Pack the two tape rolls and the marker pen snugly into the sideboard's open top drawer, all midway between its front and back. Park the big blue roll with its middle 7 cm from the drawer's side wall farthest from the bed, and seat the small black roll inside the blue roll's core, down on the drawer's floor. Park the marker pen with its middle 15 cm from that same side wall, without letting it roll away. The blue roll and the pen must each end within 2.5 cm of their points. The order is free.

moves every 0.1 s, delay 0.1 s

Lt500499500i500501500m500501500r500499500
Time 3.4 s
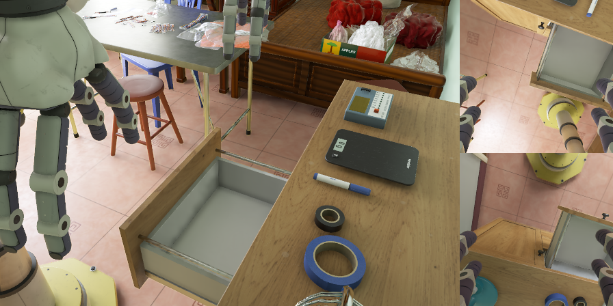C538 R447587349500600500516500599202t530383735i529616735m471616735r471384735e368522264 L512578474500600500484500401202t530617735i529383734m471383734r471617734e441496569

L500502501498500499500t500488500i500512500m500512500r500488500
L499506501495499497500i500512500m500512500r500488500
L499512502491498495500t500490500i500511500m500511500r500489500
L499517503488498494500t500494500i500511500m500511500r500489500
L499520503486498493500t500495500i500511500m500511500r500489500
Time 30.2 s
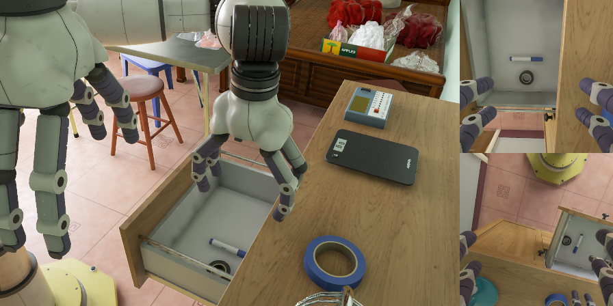C538 R447587349500600500516500599202t530383735i529616735m471616735r471384735e368522264 L514634388498600501589503455147t529587734i529414734m471414734r471586734e503575499

L541500463499500497500
L541501463
L542501462
L541501463
L540500465
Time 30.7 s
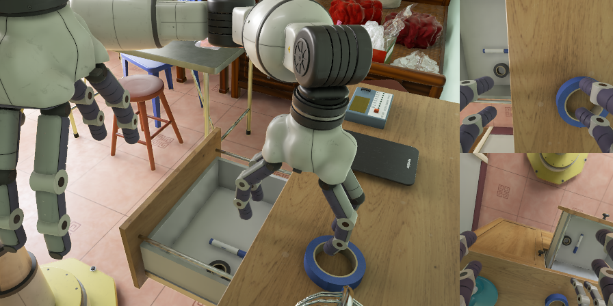C538 R447587349500600500516500599202t530383735i529616735m471616735r471384735e368522264 L537634368496600501589504454147t529587734i529414734m471414734r471586734e501572473

L535501469
L527501476
L519501484
L510501492
L504501497
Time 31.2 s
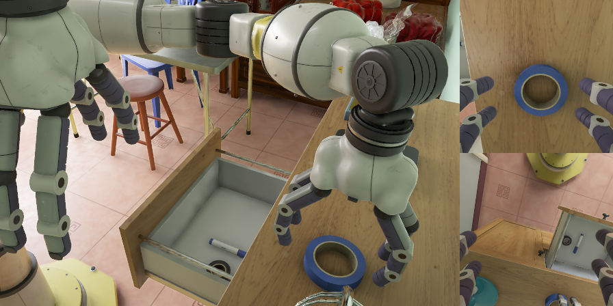C538 R447587349500600500516500599202t530383735i529616735m471616735r471384735e368522264 L551633355497600501589503455147t529587734i529414734m471414734r471586734e496569455

hold
hold
hold
hold
L500506500t500488500i500512500m500512500r500488500
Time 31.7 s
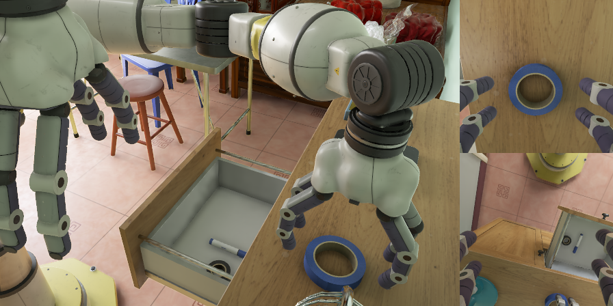C538 R447587349500600500516500599202t530383735i529616735m471616735r471384735e368522264 L552634355500600500589500455147t529587734i529414734m471414734r471586734e496570457

L500512500
L501516501t500490500i500512500m500513500r500487500
L501516501t500495500m500506500r500495500
L500515501i500505500m500505500r500495500
L499513500t500496500i500504500m500504500r500496500
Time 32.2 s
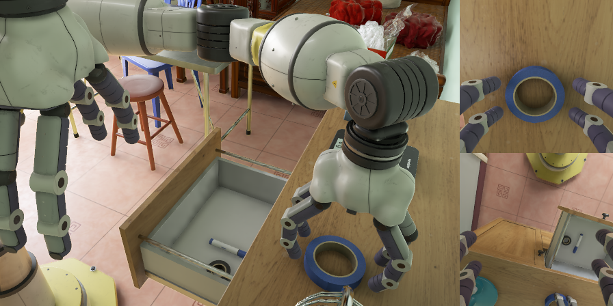C538 R447587349500600500516500599202t530383735i529616735m471616735r471384735e368522264 L552640355500600500589500455122t529574734i529427734m471427734r471573734e497573458

L500508500t500504500i500505500m500505500r500495500
Lt500498501i500510500m500510500r500490500
Lt500498500i500502500m500502500r500498500
Lt500492500i500504500m500504500r500495500
Lt500495500i500505500m500505500r500495500
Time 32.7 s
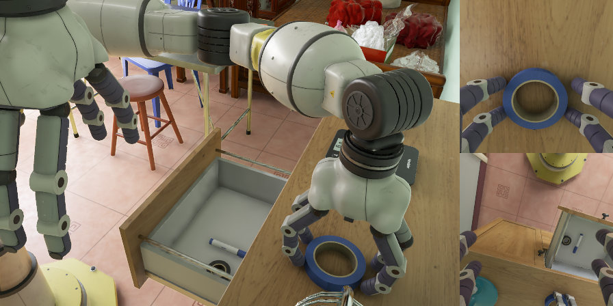C538 R447586349500600500516500599202t530383735i529616735m471616735r471384735e368522264 L552643355500600500589500455111t529572735i529435734m471436734r471565734e497575458

Lt500495500i500505500m500505500r500495500
Lt500495500i500505500m500505500r500495500
Lt500495500i500505500m500499500r500495500
Lt500495500i500505500r500499500
Lt500495500i500499500r500501500
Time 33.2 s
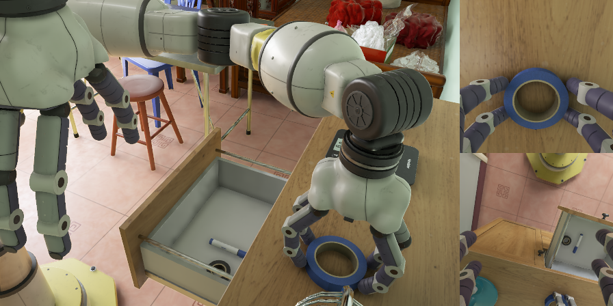C538 R447587349500600500516500599202t530383735i529616735m471616735r471384735e368522264 L552643355500600500589500455098t529563735i529440735m471439734r471560734e497575458

Lt500495500i500499500r500501500
Lt500499500i500501500m500501500r500499500
Lt500496499i500510499m500508499r500491499
Lt500491498i500518497m500516498r500484498
L500499500t500487498i500523496m500520497r500479497
L500495500
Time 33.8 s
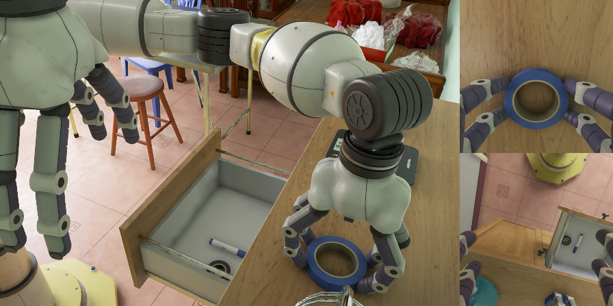C538 R447587349500600500516500599202t530383735i529616735m471616735r471384735e368522264 L552644355500600500589500455092t529559734i529441734m471440734r471559734e497575458

L499490500i500521497
L497481501i500520497m500517498
L493475505
L480478515
L466488524
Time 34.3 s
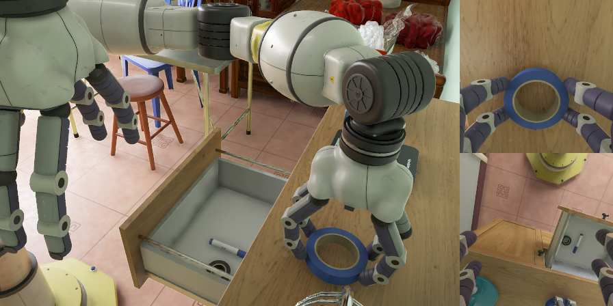C538 R447587349500600500516500599202t530383735i529616735m471616735r471384735e368522264 L549635357501600500589500455091t529558734i529442734m471441734r471559734e498571464

L460496529
L458499530
L456501531
L456501530
L455501530
